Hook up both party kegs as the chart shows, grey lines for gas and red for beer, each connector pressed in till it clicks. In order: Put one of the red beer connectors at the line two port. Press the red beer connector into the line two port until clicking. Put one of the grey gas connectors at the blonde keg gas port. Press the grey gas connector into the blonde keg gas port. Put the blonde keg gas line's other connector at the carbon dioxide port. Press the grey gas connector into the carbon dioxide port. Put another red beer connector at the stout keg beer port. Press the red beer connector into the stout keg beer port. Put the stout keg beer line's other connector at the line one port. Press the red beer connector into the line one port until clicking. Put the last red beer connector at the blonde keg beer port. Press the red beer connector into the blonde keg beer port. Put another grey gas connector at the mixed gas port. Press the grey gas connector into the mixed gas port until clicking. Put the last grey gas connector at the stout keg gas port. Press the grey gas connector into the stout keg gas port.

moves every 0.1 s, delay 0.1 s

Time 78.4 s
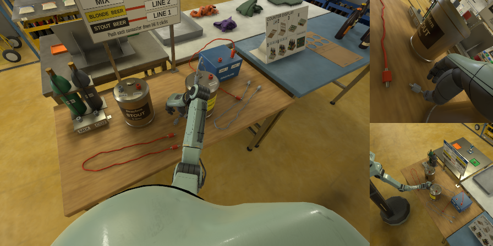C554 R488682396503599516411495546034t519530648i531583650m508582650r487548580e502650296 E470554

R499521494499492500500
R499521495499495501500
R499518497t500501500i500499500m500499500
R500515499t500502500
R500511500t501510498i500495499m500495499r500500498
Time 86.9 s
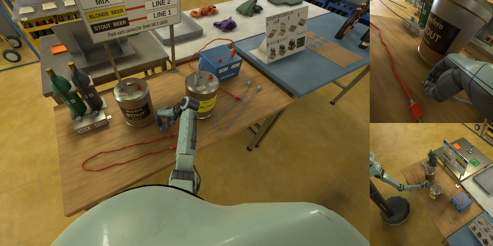C554 R469695383483598486422496563015t520539648i530574649m508574649r487549572e497654291 E470554

R504481505502501499500
R508473513504502498500
R511469522507504496500r500501498
R512465532510505495500
R510463539513505494500
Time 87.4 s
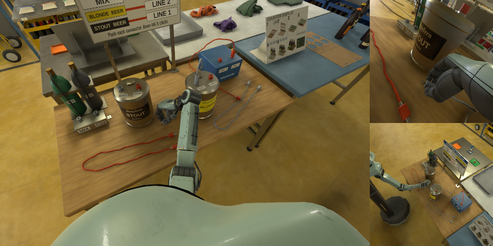C554 R472684390486599493425494565015t520539648i530574649m508574649r487551568e498652295 E470554

R506462543515504493500
R500462544516503492500
R492461543517502491500
R484460541518501491500
R476460538518500491500
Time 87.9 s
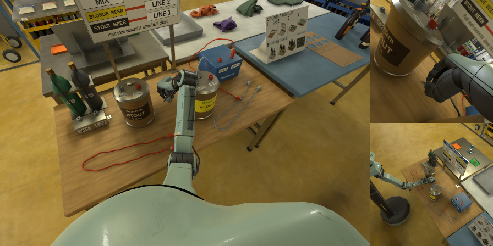C554 R475663414500598521428486568015t520539648i530574649m508574649r487551567e496644306 E470554

R470462534517499492500
R462463529517498492500
R456466524517498491500
R450469517517497491500
R445473511516495491500
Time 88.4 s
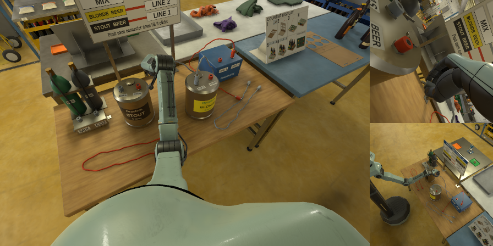C554 R458642433514585550424477560015t520539648i530574649m508574649r487551567e485637313 E470554

R441478504515495492500
R440484498513494492500
R439491490512494492500t501522493
R439496485511494492500
R441504479509493492500
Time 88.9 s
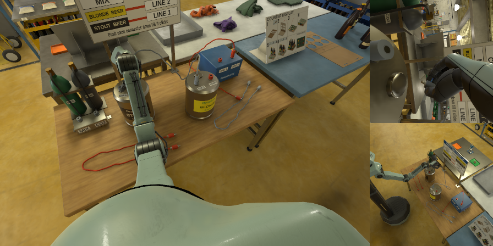C554 R426630436521566572415476547015t520539648i530574649m508574649r487551567e468635311 E470554

R444509475508493492500
R447515471507493492500
R450519468506493492500
R455524466505493492500
R459528464503493492500
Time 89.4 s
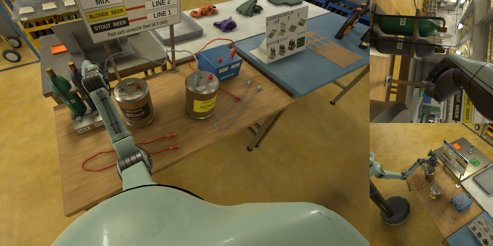C554 R398634424520553582407484534015t520539648i530574649m508574649r487551567e456640300 E470554

R464530463502493493500
R470531464502494494500
R478529468501495494500
R483525474500496495500
R489520482500497497500
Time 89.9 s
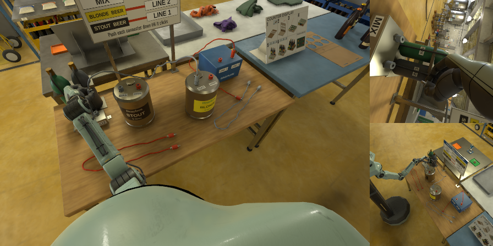C554 R377651403517546587402496521015t520539648i530574649m508574649r487551567e452647287 E470554

R494516489500498498500
R497508495
R499501498
hold
hold
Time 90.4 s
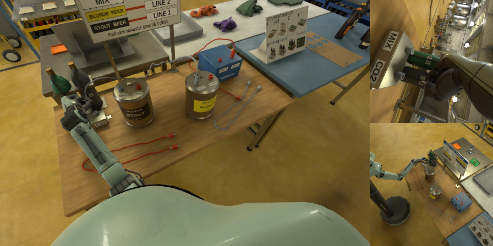C554 R373658397516545588402500518015t520539648i530574649m508574649r487551567e452649283 E470554

Rt500522492
hold
hold
R500500500
hold
